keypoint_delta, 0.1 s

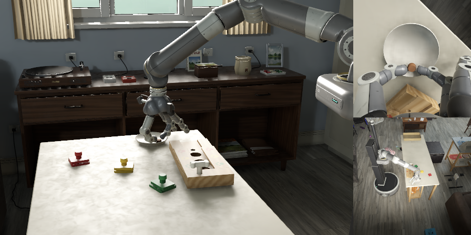R -65 548 1450, 0 100 0, 68 0 73, 21, tips 0 -23 158, 30 119 162, 0 21 160, -30 125 157. Base. Camera 563, 0 30 95, 100 0 0

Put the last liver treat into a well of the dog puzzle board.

R500500500506500506494500493t500505500i500506494m500495500r500499500 B500500500
